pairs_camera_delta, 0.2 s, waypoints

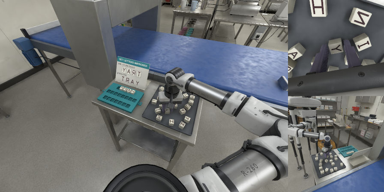R 129 75 668, 0 69 72, -100 3 -3, 33. Base. Head 2 46. Camera 559, 0 -70 -72

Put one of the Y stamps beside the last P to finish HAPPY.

position x=+0 y=+0 z=+0 grip=-33 | base forward=+0 left=+0 turn_left=+0.0
